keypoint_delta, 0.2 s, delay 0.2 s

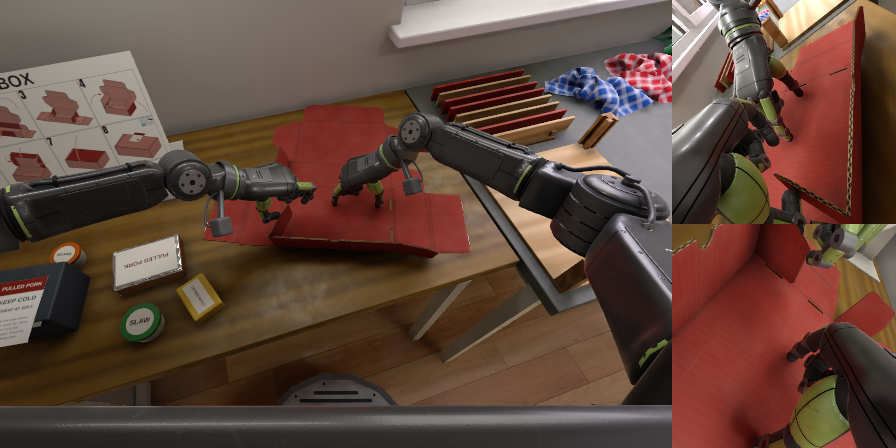R 47 592 436, 1 100 1, -100 1 5, 57, tips 14 -1 125, 14 97 125, 6 44 73, -9 40 64, -21 40 58. L -88 539 379, 22 97 10, -88 25 -40, 29, tips 16 -16 107, 16 -77 108, 6 -44 74, -10 -41 66, -21 -39 60. Base. Head 0 57. Camera 1408, 0 84 54, 100 0 0

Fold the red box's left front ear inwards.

R500514498501497497510501496t501501500i502498501m500500500r500500500l500500500 L522505483517497499515495471t500500500i500500500m500500500r500500500l500500500
